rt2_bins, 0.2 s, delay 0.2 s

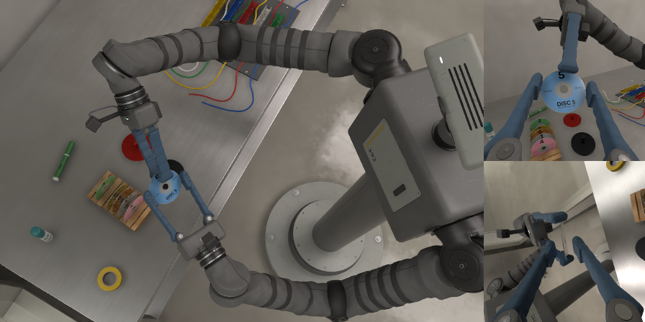R 586 -155 305, -5 77 -64, 38 -58 -72, 30. L 582 -121 285, 27 -96 9, -92 -28 -26, 78. Camera 560 186 1299, -15 -29 -94, -94 33 4

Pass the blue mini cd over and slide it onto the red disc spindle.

0 128 114 140 125 127 126 193 128 128 128 128 128 128 115
